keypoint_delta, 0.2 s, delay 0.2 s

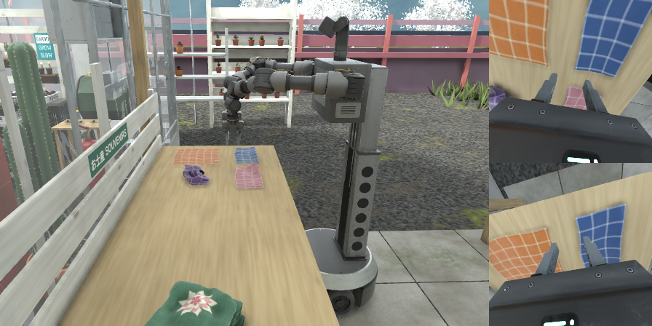R -73 572 2017, -1 100 0, 100 1 4, 48. L -59 573 1794, 0 100 0, 100 0 4, 50. Base. Camera 1486, 0 36 93, 100 0 0

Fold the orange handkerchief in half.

R484503500497500501506499500 L487502499500499500500500500 B500500500
